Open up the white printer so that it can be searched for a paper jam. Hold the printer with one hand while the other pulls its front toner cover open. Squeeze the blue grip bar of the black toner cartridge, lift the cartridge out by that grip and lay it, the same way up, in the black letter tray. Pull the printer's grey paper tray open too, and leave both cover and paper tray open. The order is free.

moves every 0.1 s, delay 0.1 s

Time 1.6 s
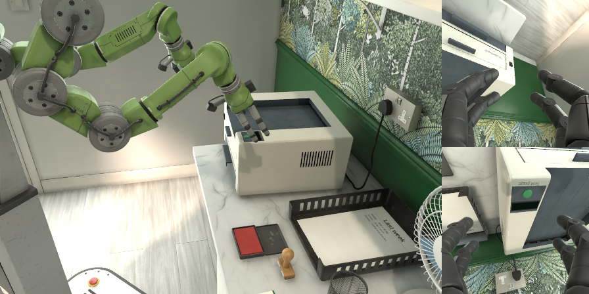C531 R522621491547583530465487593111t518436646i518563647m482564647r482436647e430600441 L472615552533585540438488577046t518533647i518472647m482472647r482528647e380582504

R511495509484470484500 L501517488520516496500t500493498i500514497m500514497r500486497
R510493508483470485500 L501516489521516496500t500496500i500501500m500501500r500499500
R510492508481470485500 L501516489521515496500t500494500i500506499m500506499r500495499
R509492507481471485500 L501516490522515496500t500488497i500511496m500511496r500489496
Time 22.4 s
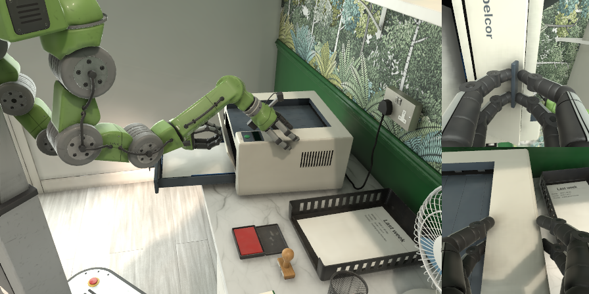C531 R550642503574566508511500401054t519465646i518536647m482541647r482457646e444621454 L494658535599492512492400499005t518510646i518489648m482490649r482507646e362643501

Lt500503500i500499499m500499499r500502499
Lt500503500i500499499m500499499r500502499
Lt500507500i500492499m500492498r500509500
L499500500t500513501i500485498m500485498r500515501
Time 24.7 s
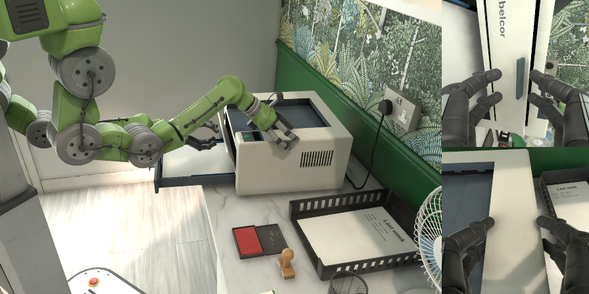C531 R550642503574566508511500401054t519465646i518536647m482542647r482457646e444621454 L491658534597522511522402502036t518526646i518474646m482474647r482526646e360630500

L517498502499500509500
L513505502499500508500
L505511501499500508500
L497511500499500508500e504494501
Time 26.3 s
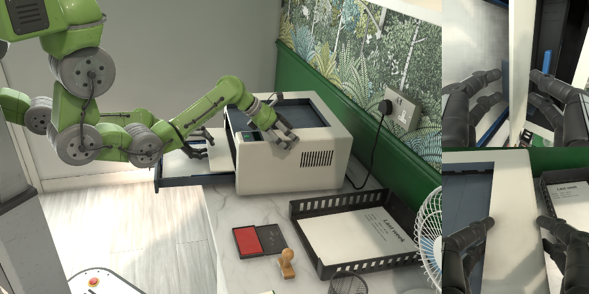C531 R550642503574566508511500401054t519465646i518536647m482542647r482457646e444621454 L483672533587548510547412505036t518526646i518474646m482474647r482526646e358623500

L487497499500500499500
L485494499500500497500
L485493499500500495500
L488495499500500495500
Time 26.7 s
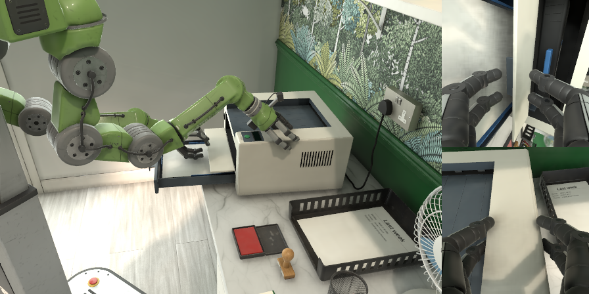C531 R550642503574566508511500401054t519465646i518536647m482542647r482457646e444621454 L478670533588546510545411505036t518526646i518474646m482474647r482526646e352624497

L494497499500500496500
hold
hold
hold
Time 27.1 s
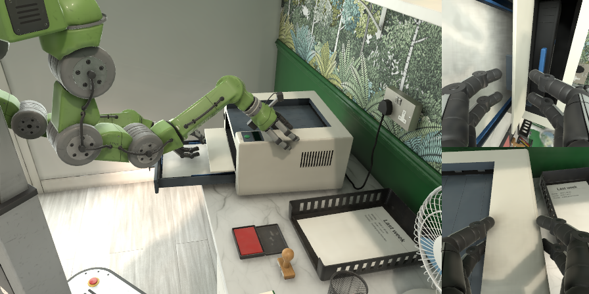C531 R550642503574566508511500401054t519465646i518536647m482542647r482457646e444621454 L476669532590542510541409505036t518526646i518474646m482474647r482526646e350625497

hold
L498495500504502500500t500502500i500499500m500499499r500501500
L498491500508505500500t500507500i500493500m500493499r500506500
L498490501512507499500t500513500i500488500m500488500r500512500
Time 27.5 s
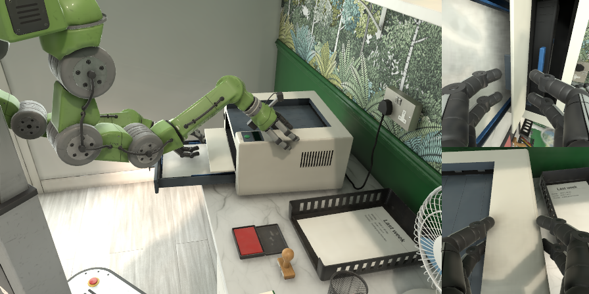C531 R550642503574566508511500401054t519465646i518536647m482541647r482457646e444621454 L475667532591541509542409499040t518528646i518472647m482472646r482528646e350625496

L499492501514508498500t500516500i500483500m500484500r500516500
L500493501516508498500t500517500i500482500m500482500r500518500
L501495500517508498500t500516500i500482500m500482500r500518500
L501496500517508498500t500511500i500488500m500488500
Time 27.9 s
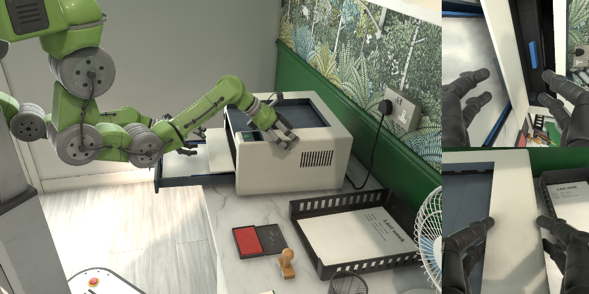C531 R550642503574566508511500401054t519465646i518536647m482542647r482457646e444621454 L475665533592538508538411474080t518548647i518452647m482452647r482547647e349628496

L500496501517508497500
L500497501517508497500
L500498500517507497500
L500498500517506497500
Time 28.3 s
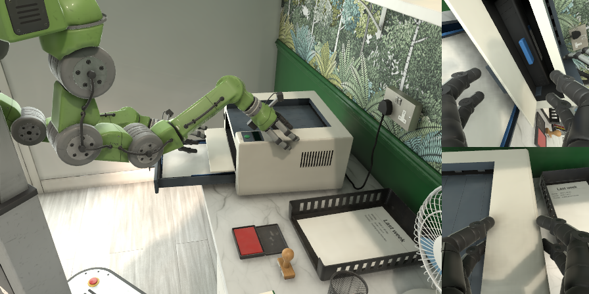C531 R550642503575566508511500401054t519465646i518536647m482542647r482457646e444621454 L476663533594533506532418452092t518554647i518446647m482446647r482554647e348631496

L500499500517506497500
L501499500517506497500
L501499500518505497500
L501498500518504497500
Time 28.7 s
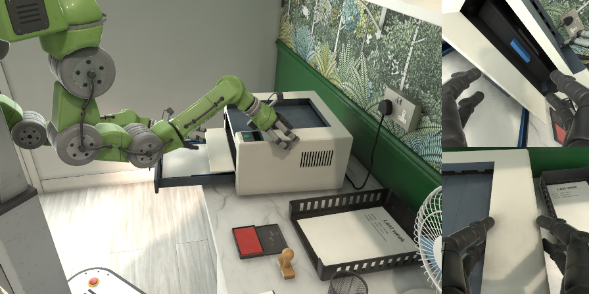C531 R550642503574566508511500401054t519465646i518536647m482542647r482457646e444621454 L476663533596528506524431431092t518554647i518446647m482446647r482554647e348634496

L500498500518504497500
L501498500518504496500
L501499500518504496500
L502498500518503497500
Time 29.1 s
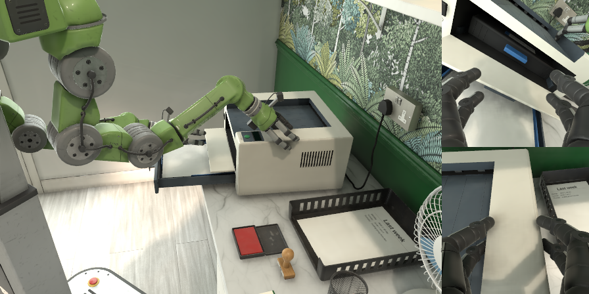C531 R550642503574566508511500401054t519465646i518536647m482542647r482457646e444621454 L477662533597522507517454413092t518554647i518446647m482446647r482554647e347638496

L502498500518503498500
L503497500518502497500
L504497500518502497500
L506496500518501498500
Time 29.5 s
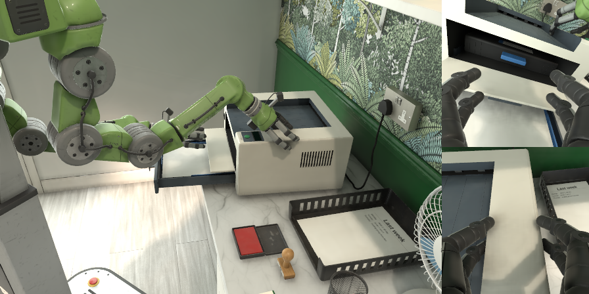C531 R550642503575566508511500401054t519465646i518536647m482542647r482457646e444621454 L478661533598517509512477403092t518554647i518446647m482446647r482554647e347640496

L507496501518501498500
L508498501515501498500
L509499501511501499500
L506499501506500500500
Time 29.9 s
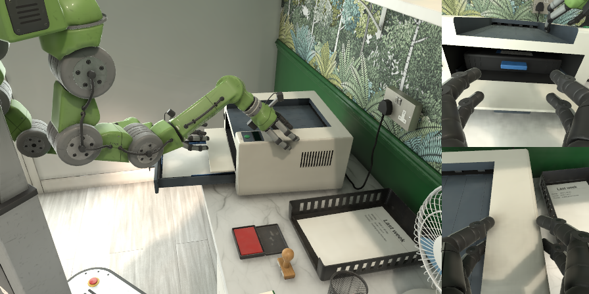C531 R550642503574566508511500401054t519465646i518536647m482542647r482457646e444621454 L482660533599513510511498401092t518554647i518446647m482446647r482554647e350642497

hold
hold
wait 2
L499501500
hold
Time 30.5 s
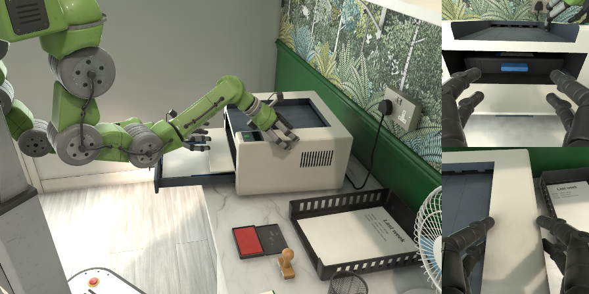C531 R550642503574566508511500401054t519465646i518536647m482542647r482457646e444621454 L483660533599513511511500401092t518554647i518446647m482446647r482554647e351642497

L499501500
hold
hold
hold
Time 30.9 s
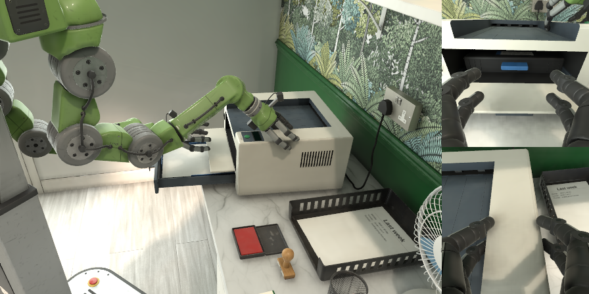C531 R550642503574566508511500401054t519465646i518536647m482542647r482457646e444621454 L482660533599513511511500401092t518554647i518446647m482446647r482554647e350642497

L508501501500500498500
L517503502500500496500
L525505503501499494500
L528506504501499494500
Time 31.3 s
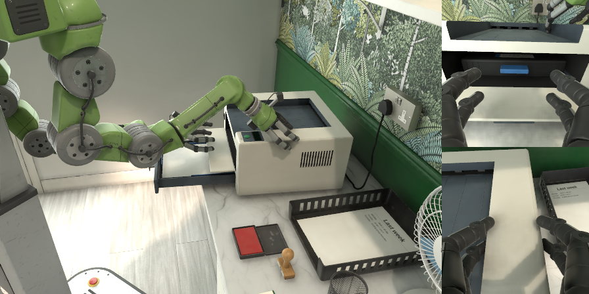C531 R550642503575566508511500401054t519465646i518536647m482542647r482457646e444621454 L489661534599508511511500401092t518554647i518446647m482446647r482554647e356643499

L528505504500500496500
L527504503500500498500
L524503502500500499500
L521502502
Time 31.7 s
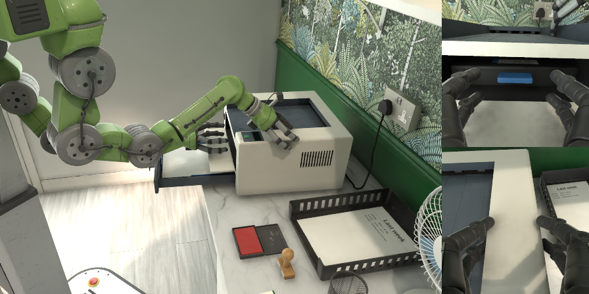C531 R550642503574566508511500401054t519465646i518536647m482542647r482457646e444621454 L500663536599503512512500401092t518554647i518446647m482446647r482554647e368641502

L518501502
L517500501
L515500501
L513500501
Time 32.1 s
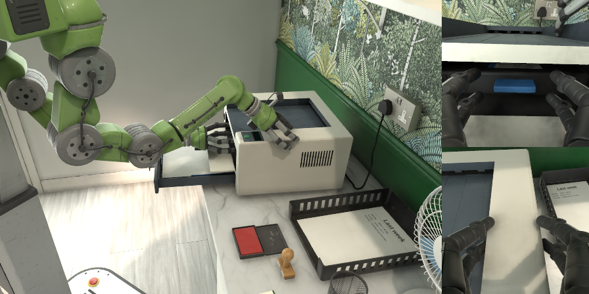C531 R550642503574566508511500401054t519465646i518536647m482542647r482457646e444621454 L507663536599503511511500401092t518554647i518446647m482446647r482554647e375638505

L512500502
L511500501
L508500501
L505500500
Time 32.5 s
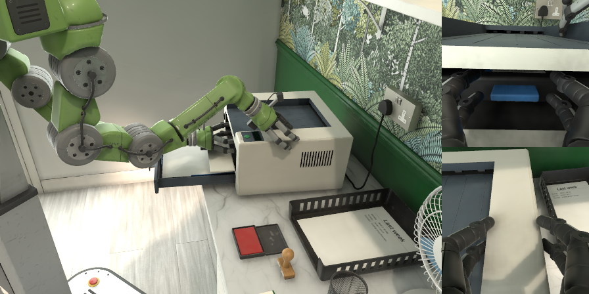C531 R550642503574566508511500401054t519465646i518536647m482542647r482457646e444621454 L512663537599503511511500401092t518554647i518446647m482446647r482554647e381635506

hold
L500500500
hold
hold
hold
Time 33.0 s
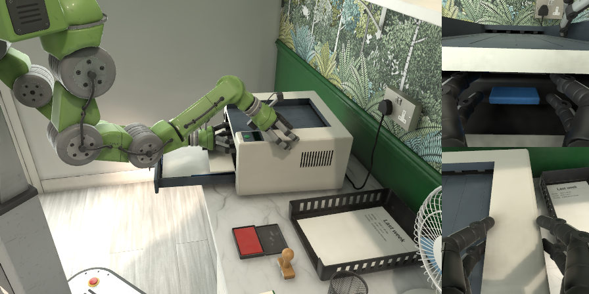C531 R550642503574566508511500401054t519465646i518536647m482542647r482457646e444621454 L513663537599503511511500401092t518554647i518446647m482446647r482554647e382635506

Lt500504500i500496500m500509500r500490500
Lm500514501r500486501
Lt500503500i500497500m500510502r500490502
Lm500508502r500492502
Rt500511497i501475493 Lm500508502r500492502
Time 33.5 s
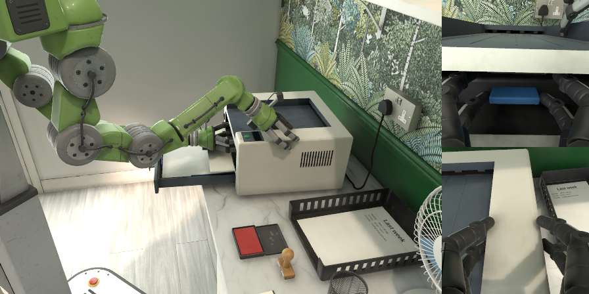C531 R550642503574566508511500401054t519465646i518536647m482542647r482457646e444621454 L513663537599503512512500401099t518558647i518443647m482457648r482542648e382635506

L500500500m500509501r500491501
Lm500510501r500490501
Lm500509500r500489500
hold
Ri501474492m501474495r501528496 Lr500490499
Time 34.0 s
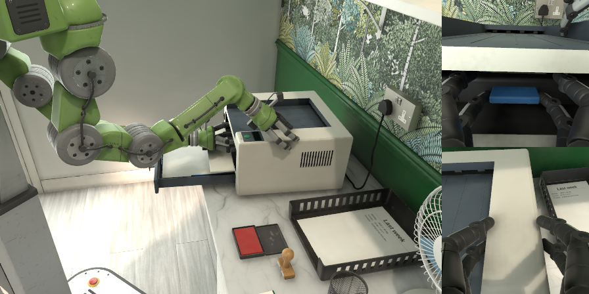C531 R550642503574566508511500401054t519465646i518536646m482541647r482457646e444621454 L513663537599503512512500401100t518558647i518443647m482458650r482540650e382635506

hold
hold
R499500500500500500500
hold
hold
hold
R499499500
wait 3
Rt500509498i500482496m500482498r500521498 L499498501
Rt500502500i500495499m500495500r500506500 L498497501
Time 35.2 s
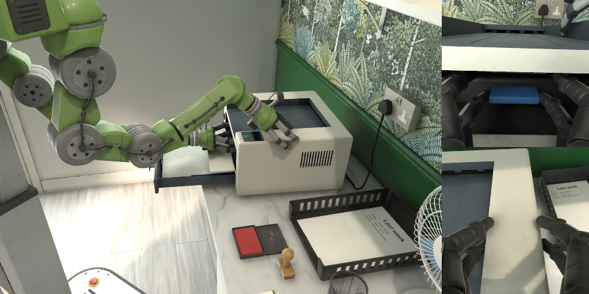C531 R550642502574567508511500401054t518465646i518535646m482541647r482457646e444621454 L513663537599504511511500401100t518558647i518443647m482458650r482540649e382635506

Rt500499500i500501500m500501500r500499500 L497495500
Rt500498500i500502500m500501500r500499500 L495494500
Rt500497500i500503500m500501500r500498500 L492494499
Rt500496500i500503500m500502500r500498500 L489495499
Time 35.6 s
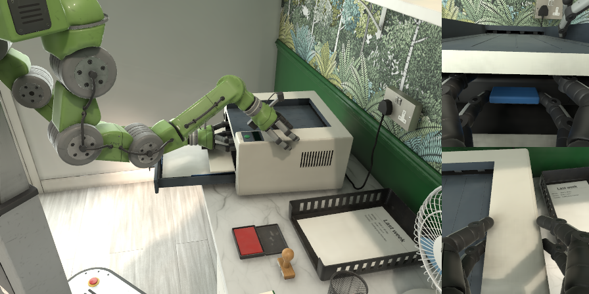C531 R551642503574567508511500401057t518463646i518536646m482544647r482455646e444621454 L511662537599504512512500401100t518558647i518443647m482458650r482540649e379636506

Rt500492500i500510500m500506500r500494500 L487496499
Rt500486501i500517500m500512500r500488500 L487496499
Ri500517500m500510500r500487500 L486497498
Ri500508500m500504499r500488499 L485497498
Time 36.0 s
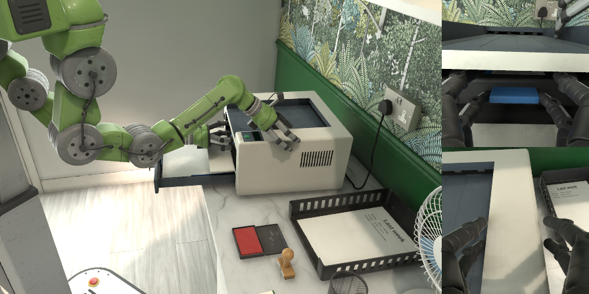C531 R551642503574567508511500401084t518450647i518551646m482553647r482445647e444621454 L507661536599504512512500401100t518558647i518443647m482458650r482540649e374639504

Rm500499500r500492499 L484496498
Rt500499500m500498500 L484495498
Ri500499500r500500501 L483493498
Rr500504501 L482493498
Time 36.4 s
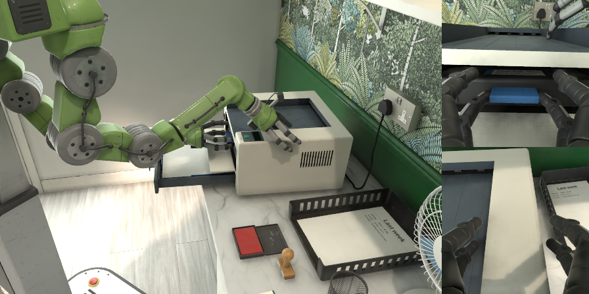C531 R551642503574567508511500401089t518448647i518553646m482553647r482438646e444621454 L501660536599504512512500401100t518558647i518443647m482458650r482540649e367641502

Rr500507501 L481495498
Rr500507500 L481497499
L481498498
Rr500502500 L480498498
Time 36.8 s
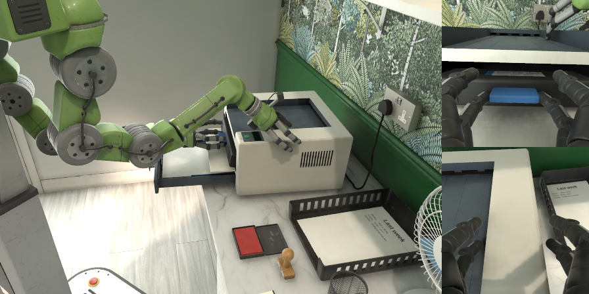C531 R551642503574567508511500401089t518448647i518553646m482552647r482445647e444621454 L493659535599504512512500401100t518558647i518443647m482458650r482540649e360643500

R498500500 L480499498
R496499501500499500500 L480501498
R495495501 L482501498
R493489500 L483501498
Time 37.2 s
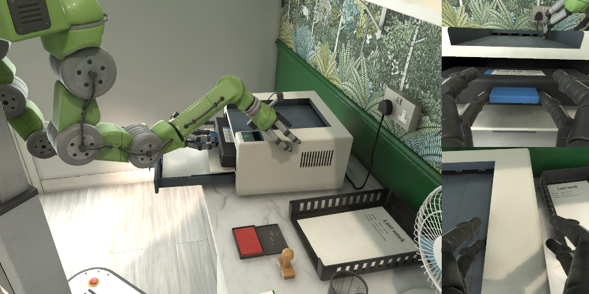C531 R550641503574567509512500401089t518448647i518553646m482552647r482445647e444621453 L486660534599504511511500401100t518558647i518443647m482458650r482540649e353644498

R492485499r500501500 L484501498
R489484499r500502500 L486502498
R490485499 L490502499
R491489499 L494501499
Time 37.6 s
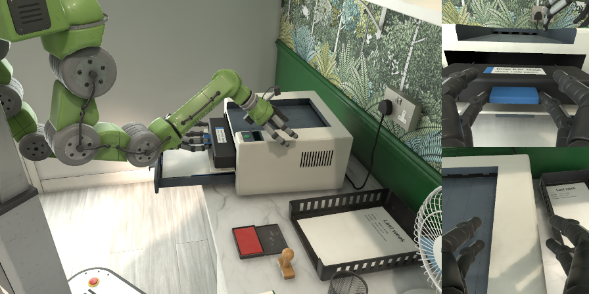C531 R546635503574566509512500401089t518448647i518553646m482552647r482447647e442619453 L481661533599504512512500401100t518558647i518443647m482458650r482540649e349645496

R495494499 L496500499
hold
hold
hold
R498499499t500502500i500496500m500498500r500503500 Lm500507500r500493500
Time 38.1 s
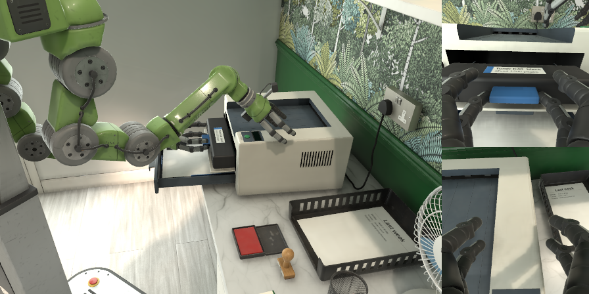C531 R545634502574567509512500401089t518448647i518553646m482552647r482447647e442619453 L481661533599503512512500401100t518558647i518443647m482458650r482540650e348645496

Rt500507500i500491500m500492500r500508500 Lm500502500r500498500
Rt500511500i500487500m500488500r500512500 L499500500t500501500m500499500r500501500
Ri500487500m500488500r500512500 Lt500502500i500498500m500499500r500501500
R499499500t500506500i500488500m500488500r500512500 Lt500503500i500497500m500498500r500502500
Rt500504500i500488500m500488500r500512500 Lt500503500i500496500m500497500r500503500
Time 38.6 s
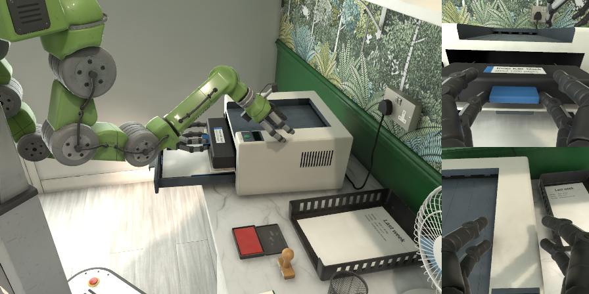C531 R545634502574567509512500401065t518458647i518539646m482541647r482459647e442619453 L480661533599503511511500401102t518559647i518442647m482457650r482542650e349645496

Rt500505500i500488500m500488500r500512500 Lt500504500i500495500m500493500r500507500
Rt500510500i500488500m500500499r500508500 Lt500499500i500497500m500491499r500512499
Rt500512499i500495500m500500499r500500499 Lt500497500i500499500m500491498r500513498
Rt500512500i500496500m500500499r500500499 Lt500496500i500502500m500493498
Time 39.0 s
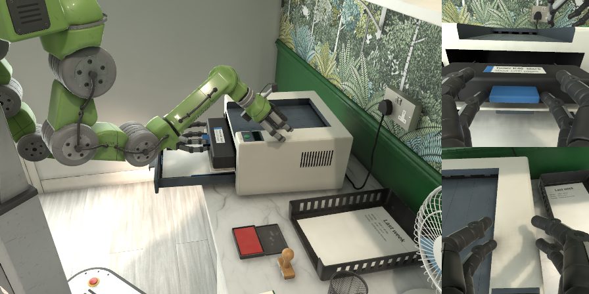C531 R545634502574567509512500401043t518467647i518526646m482538647r482465647e442619453 L480661533599503511512500401108t518561647i518437647m482449649r482550649e349645496

Rt500501500m500495500r500505499 Li500504500m500495498r500505498
Rt500503498i500490497m500487498r500514497 Lt500499500i500504500
Rt500508497i500482494m500478496r500523495 Lt500499500i500503500m500498499r500501499
Rt500513495i500478491m500472493r500529492
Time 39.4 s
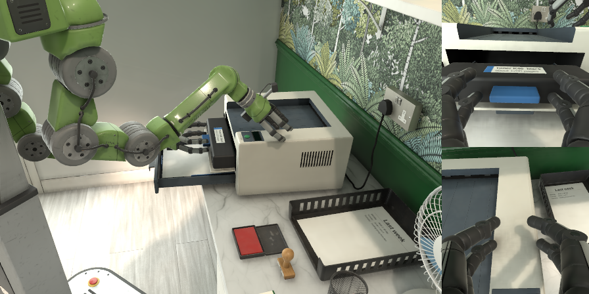C531 R545634502574567509512500401029t518474646i518519645m482538647r482465647e442619453 L481661533599503511512500401101t518558647i518441647m482444647r482557647e349645496

Rt500510497i500485494
Rt500504498i500493497
Rt500501500i500499501
Ri500501501
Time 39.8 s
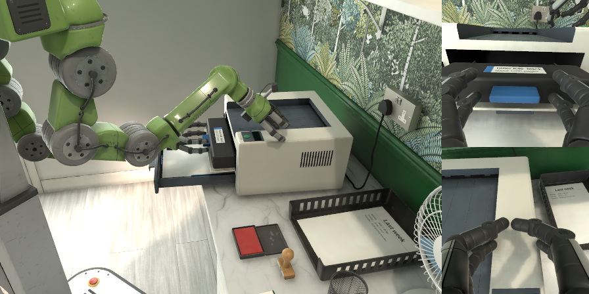C531 R545634502574567509512500401002t518485642i518503639m482538647r482465647e442619453 L481661533599503511512500401100t518558647i518442647m482443647r482557647e349645496

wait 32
R497498500
R490491501497498498500
R480483503494496495500 L498499500
R466475508491495493500t500506499i500496499m500473492r500530491 L495498499
R456475513489494491500t500507499i500498500m500490498r500511498 L491497499500500500500
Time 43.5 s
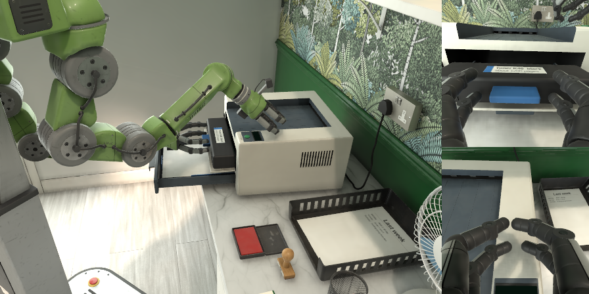C531 R539629504577563508516492402000t518486642i518502639m482511640r482493639e437619451 L480661533599503511511500401100t518558647i518442647m482443647r482557647e348645496

R452478518487493490500t500492504i500519507m500511506r500486507 L485495499500500502500
R451485521486492490500t500489505m500514507 L481493501500500503500
R451491522485492491500 L479486514500501503500
R451497521485492491500i500507502 L480479529500502503500
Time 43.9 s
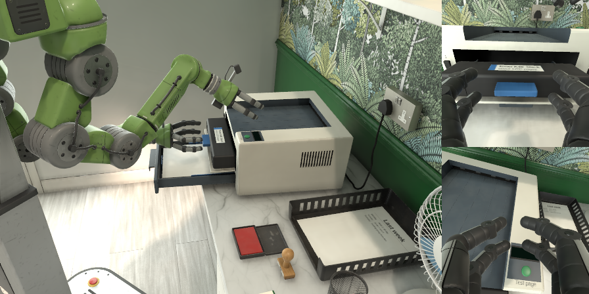C531 R519622511585553506524472407024t518479646i518519646m482520646r482481646e429619448 L473658535599507511511500401100t518558647i518442647m482443647r482558647e343644494

R453503521484492491500i500503501 L483476542500503504500
R455509521484493492500 L487478546500503505500
R458514520483493493500 L491479548500502505500
R460517518483493494500 L492479547500502506500
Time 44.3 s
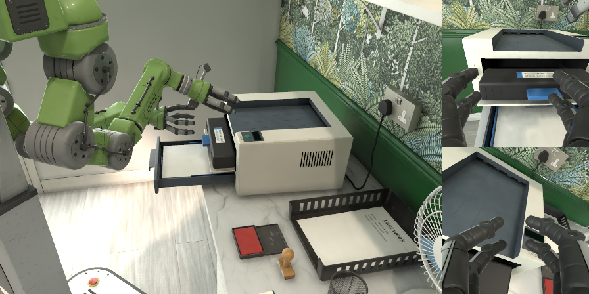C531 R501624520590543504528449419028t518478647i518522647m482522647r482479646e425619446 L467650553599513507507500400100t518558647i518442647m482443647r482558647e347642498

R462520516483493495500 L492478548501502507500
R464521515483493495500 L491478547501502507500
R467523514482493495500 L491479547500502508500
R469525513482493496500 L491478547500502509500
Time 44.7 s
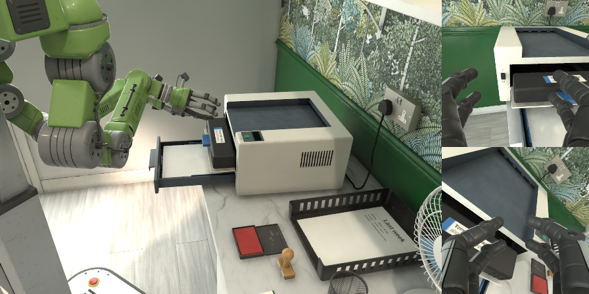C531 R486633526593537504531428437028t518478647i518522647m482522647r482479646e423620448 L464641572597522504503501400100t518558647i518442647m482443647r482558647e355638510

R472527512482494497500 L491477547500502509500
R474527511482494498500 L491478547500502509500
R476528510482495498500 L491477547500502510500
R478528508482495498500 L491478546500501510500
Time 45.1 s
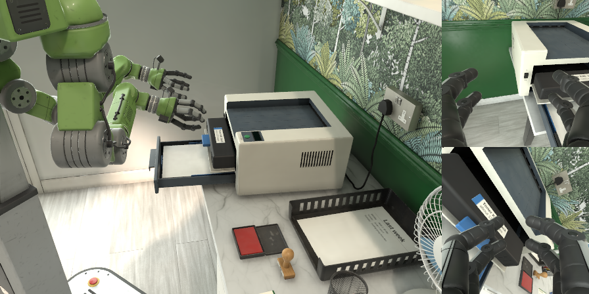C531 R476644531594533502531414460028t518478647i518522647m482522647r482479646e422621453 L460633592594534500500501400100t518558647i518442647m482443647r482558647e362629528

R481529507482495499500 L491478546500501510500
R484528506482495499500 L491478546500501510500
R488527505482495500500 L492477547501501510500
R492526504482495500500 L492478545500500509500
